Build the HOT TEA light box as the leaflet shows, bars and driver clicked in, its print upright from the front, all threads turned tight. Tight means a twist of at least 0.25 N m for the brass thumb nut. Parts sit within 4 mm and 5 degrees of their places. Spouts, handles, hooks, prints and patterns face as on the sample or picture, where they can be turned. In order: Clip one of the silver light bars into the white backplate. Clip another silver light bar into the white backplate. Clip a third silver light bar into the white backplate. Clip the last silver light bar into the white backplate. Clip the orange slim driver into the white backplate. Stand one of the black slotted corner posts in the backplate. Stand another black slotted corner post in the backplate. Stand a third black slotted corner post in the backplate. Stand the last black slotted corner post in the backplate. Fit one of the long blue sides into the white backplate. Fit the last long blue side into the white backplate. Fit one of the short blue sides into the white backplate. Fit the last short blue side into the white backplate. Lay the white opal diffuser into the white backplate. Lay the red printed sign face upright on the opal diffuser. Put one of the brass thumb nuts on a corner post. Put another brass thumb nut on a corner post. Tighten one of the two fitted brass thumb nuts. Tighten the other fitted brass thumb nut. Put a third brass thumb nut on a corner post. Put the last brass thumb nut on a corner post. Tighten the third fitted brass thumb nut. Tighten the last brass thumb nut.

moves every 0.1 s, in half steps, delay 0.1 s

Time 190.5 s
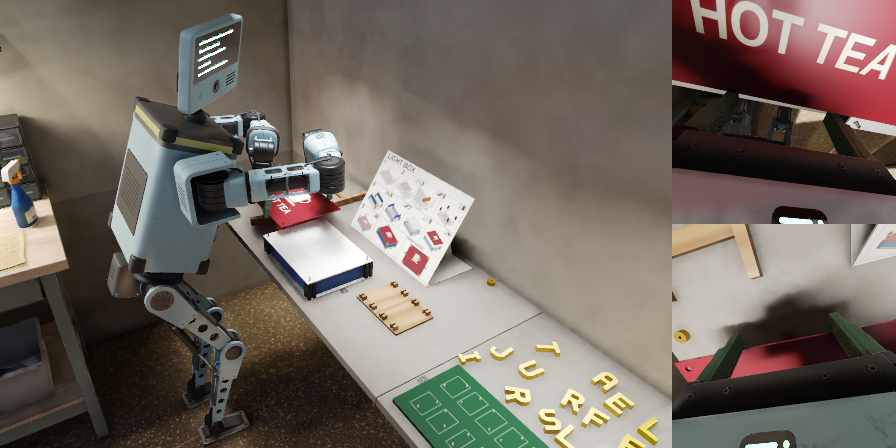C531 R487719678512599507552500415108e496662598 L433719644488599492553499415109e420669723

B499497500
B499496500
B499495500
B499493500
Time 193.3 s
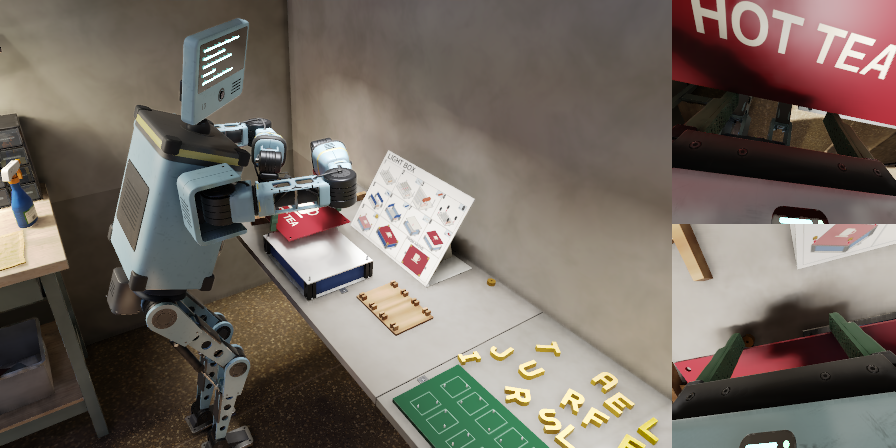C531 R496720656511599507553500415108e504662576 L442719622488599492554500416109e428669701

B494468500
B493465500
B493464500
B493464500
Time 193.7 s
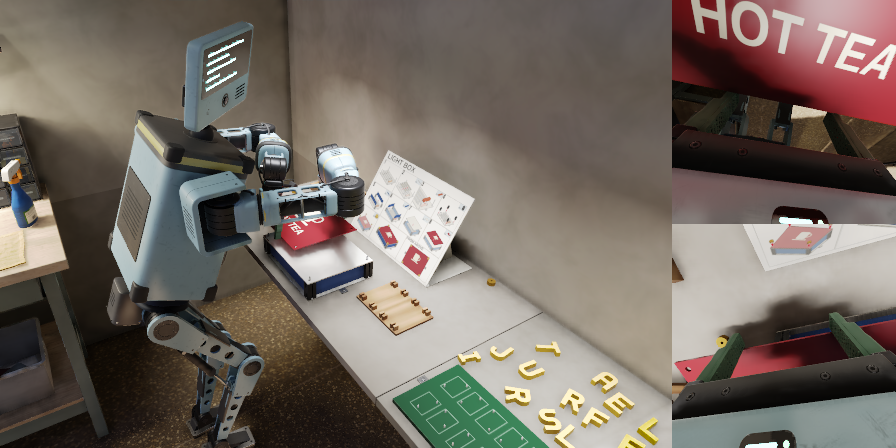C531 R501720642511599507553500415108e509662564 L447719609488599492554500416109e433669689

B493464500
B493464500
B493466500
B494468500
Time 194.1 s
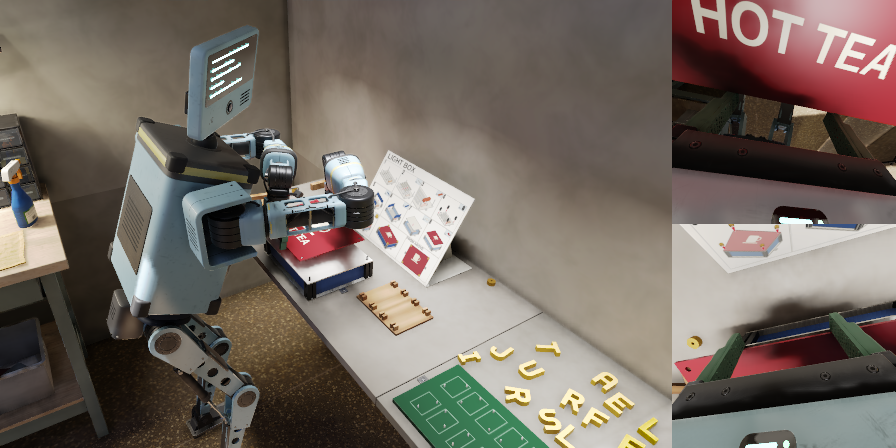C531 R507720627511599508553500415108e515662549 L453719594488599492554500416109e439669674

B495471500
B495475500
B496481500
B497486500
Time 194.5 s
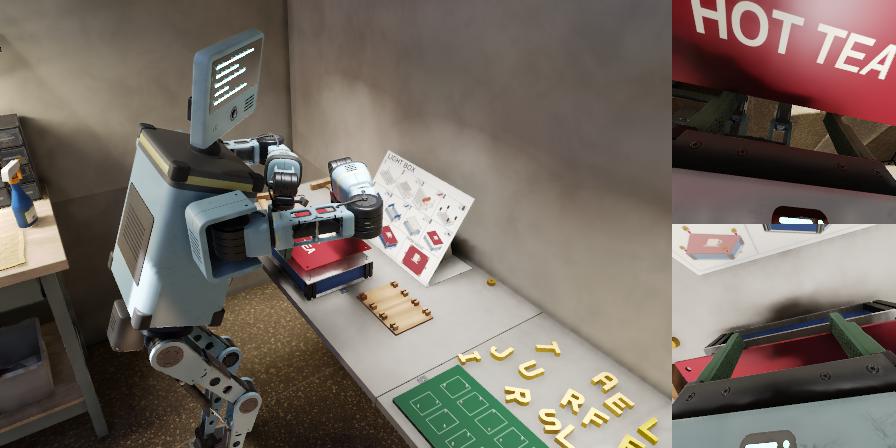C531 R512720616511599508553501415108e520662537 L458719583488599492554500416109e444669662

B498491500
hold
hold
hold
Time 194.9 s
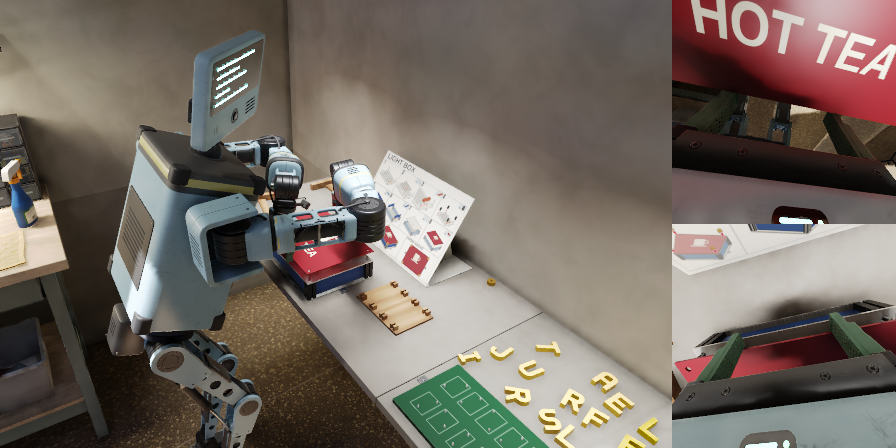C531 R513720613511599508553501415108e521662533 L459719580488599492554500416109e445669658

hold
hold
hold
hold
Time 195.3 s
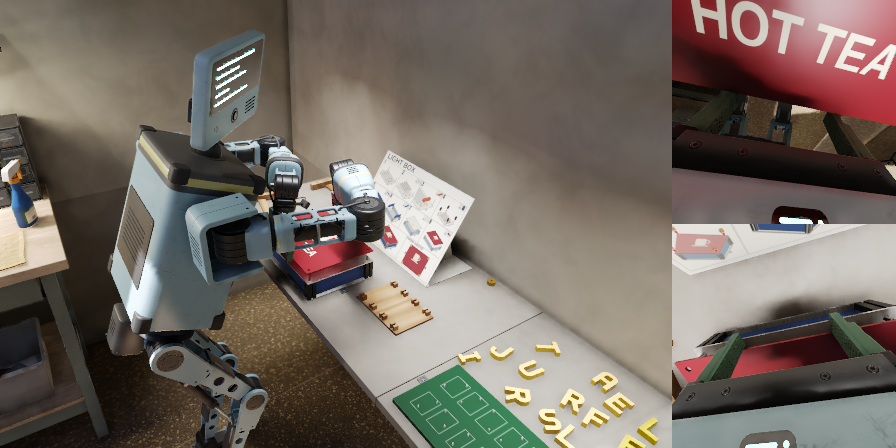C531 R512720613511599508553500415108e521662533 L459719580488599492554500416109e445669658

hold
R486502496 L511498509
R488504497 L511502509
R488508497 L511506509
R488510497 L511508509
R488510497 L511508509
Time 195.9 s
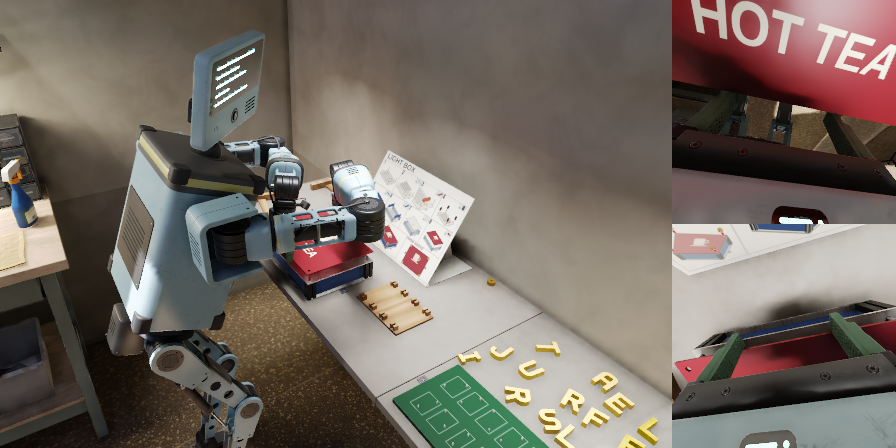C531 R512721613511599508553500415108e521663533 L459720580488599492554500416109e445670658

R488506497 L511504509
L511500507
hold
hold
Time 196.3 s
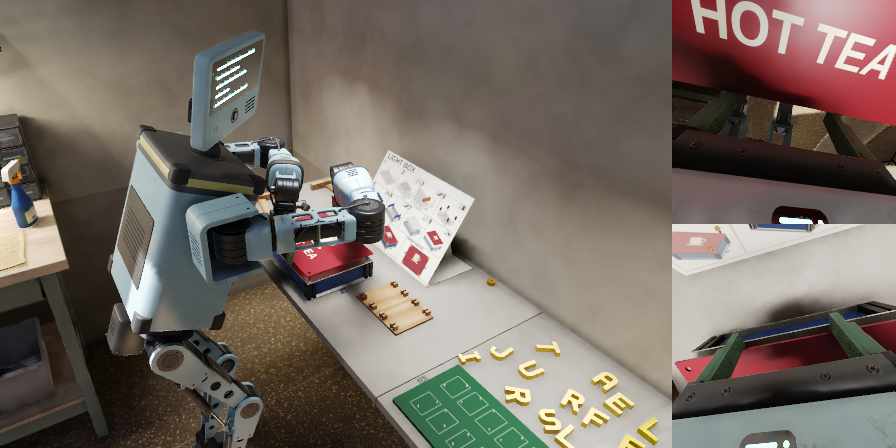C531 R513722614511599508553500415108e521664534 L459722580488599492554500416109e445671658

hold
R486502496 L509498507
R486506496 L509502507
R486510496498498504500 L509506507
R488512497 L511508507
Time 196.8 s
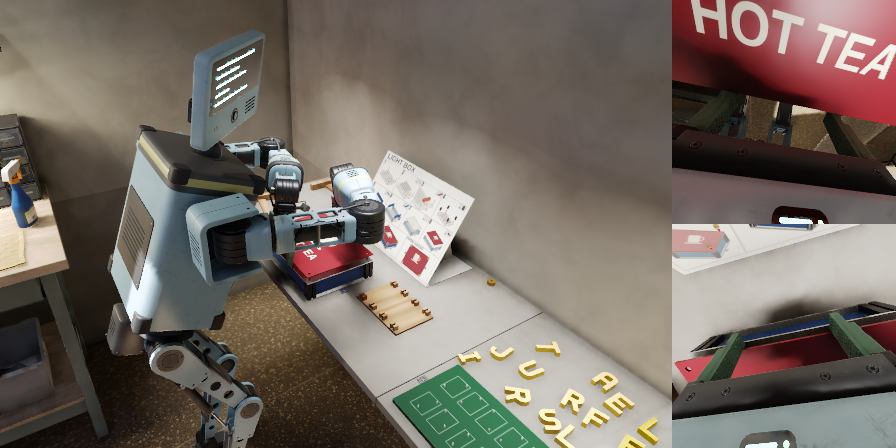C531 R512723614511599508553500415108e521664534 L459723580488599492554500416109e445671658

R488514497 L511508507502498498500
R486512496 L509508507
R486508496 L509506509
R488504497 L511504509
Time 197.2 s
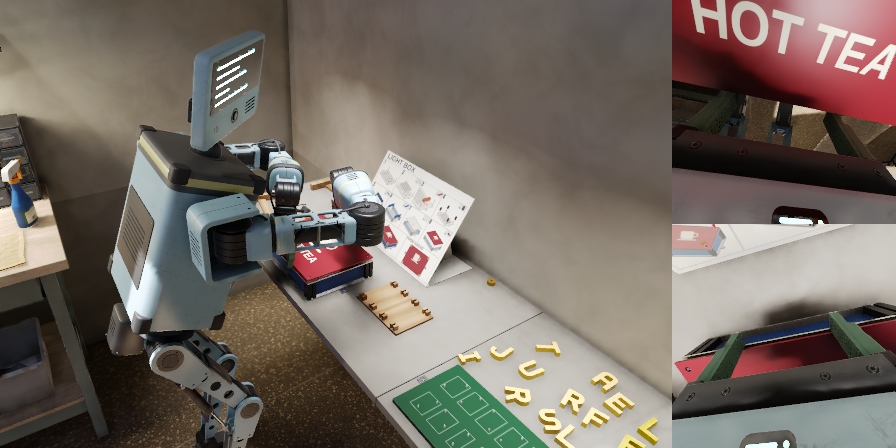C531 R512726614511599508553501415108e521666534 L459725580487599492554500416109e445673658

hold
hold
hold
R486502496 L509500507
R486506496 L509502507
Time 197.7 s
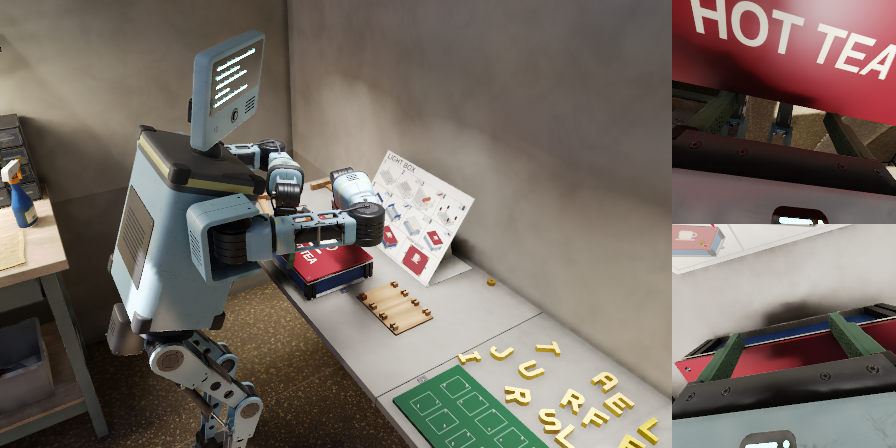C531 R512727614511599508553501415108e521666534 L459726580487599492554500416109e445673658

R488508497 L509504507
R490506497 L509504505
R494504499 L506502505
R498500502 L500498502
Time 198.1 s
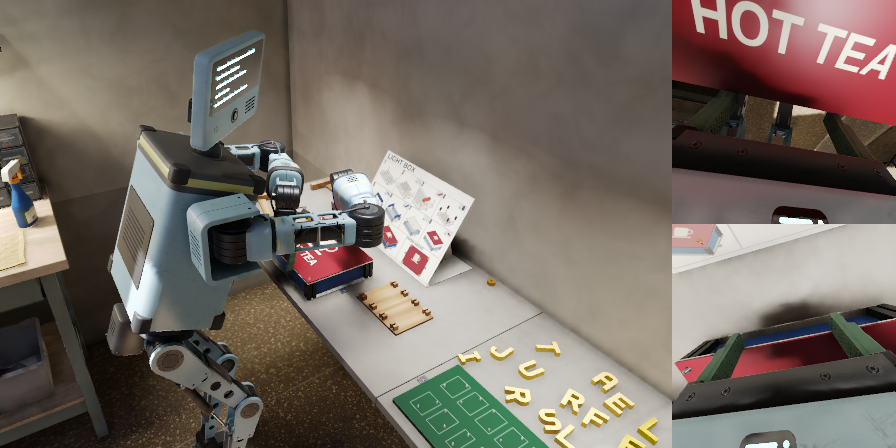C531 R512728614511599507553501415108e521667534 L459727580488599492554500416109e445674658

R502500504498498502500 L496498500
R506500505 L494500497
L496500498
hold
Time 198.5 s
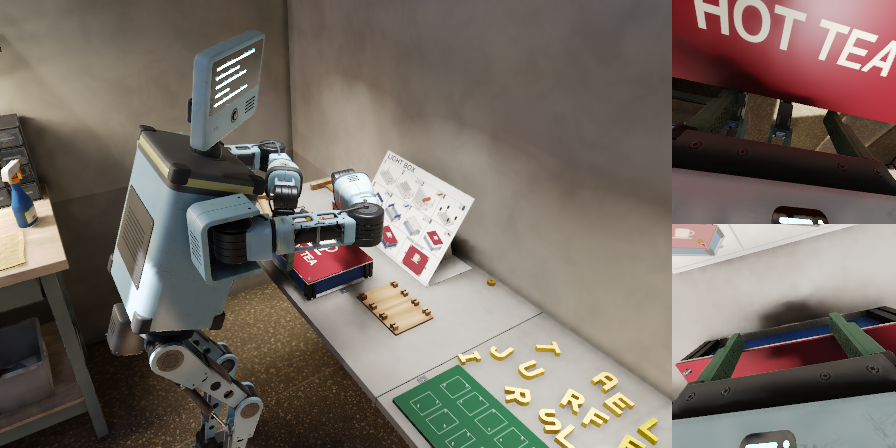C531 R513729615510599506554500416108e520667535 L458727580489599493555500416108e445674658

hold
hold
R500492502 L500490502
R500482500 L500480504
R498470500498500504500 L496468514500498498500
